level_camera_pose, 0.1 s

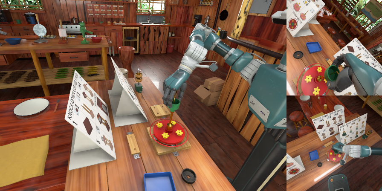R 149 362 545, 0 100 -1, -79 -1 -62, 49, tips 15 14 125, 24 77 126, 6 77 126, -10 40 66, -21 39 60. Base. Camera 593, 2 52 85, 100 -4 0
R537591386500600499421499438049t500500500i500500500m500500500r500500500l500500500 B500500500

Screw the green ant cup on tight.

R537591386500600499420499439034t501506499i499497500m500497500l500500499
